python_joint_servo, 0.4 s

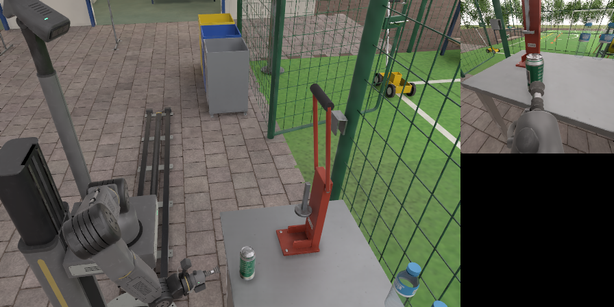R joints 85 55 22 133 91 70 -19, 388 -193 120, 94 33 -3, 33 -91 23, 40. Torso joints 508. Camera 339 -850 1059, 11 80 -59, 99 -14 -1
arm.servo_j([1.486, 0.957, 0.386, 2.317, 1.580, 1.224, -0.331])
arm.gripper.move(0.040)
torso.move(0.508)

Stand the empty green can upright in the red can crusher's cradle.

arm.servo_j([1.445, 1.026, 0.414, 2.280, 1.619, 1.222, -0.371])
